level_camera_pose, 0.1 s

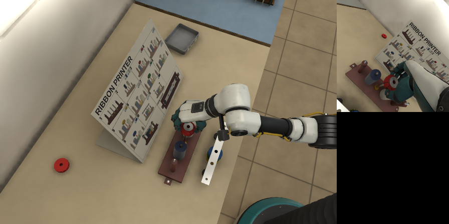R 102 830 396, -1 100 0, -99 0 17, 42, tips 16 19 124, 21 75 126, 3 76 126, -12 69 122, -28 71 109. Base. Camera 977, 4 88 48, 100 -5 0
R525708349499600500401500517042t500500500i500500500m500500500r500500500l500500500 B500500500

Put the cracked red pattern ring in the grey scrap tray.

R530703357500600500405500532027t502526493i499483496m501489498
